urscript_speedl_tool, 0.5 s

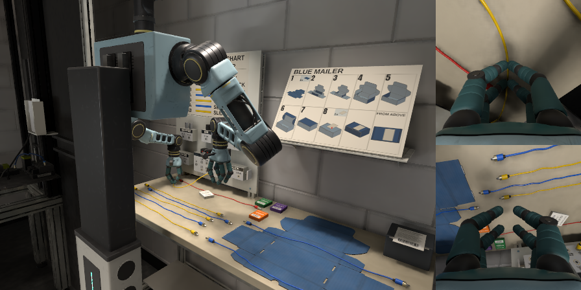R 15 364 1036, 0 100 0, -65 0 76, 15, tips 19 -16 131, 19 15 131, -19 16 131, -19 -15 131. L -230 502 1403, -1 100 -9, -100 0 3, 0, tips 19 5 132, 19 -8 133, -19 -8 132, -19 5 132. Base. Camera 520, 0 21 98, 100 -2 0

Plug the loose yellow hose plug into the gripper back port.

speedl(in_tool([-0.001, 0.000, 0.000, 0.00, 0.00, 0.00]), a=5) # right
rq_move(222) # right
set_thumb([0.000, 0.000, 0.000]) # right
set_index([0.000, 0.000, 0.000]) # right
set_middle([0.000, 0.000, 0.000]) # right
set_ring([0.000, 0.000, 0.000]) # right
speedl(in_tool([0.016, 0.002, -0.031, 0.00, 0.00, 0.00]), a=5) # left
rq_move(255) # left
set_thumb([0.000, -0.032, -0.020]) # left
set_index([0.000, 0.049, -0.032]) # left
set_middle([0.000, 0.049, -0.030]) # left
set_ring([0.000, -0.046, -0.030]) # left
set_base([0.000, 0.000, 0.000])
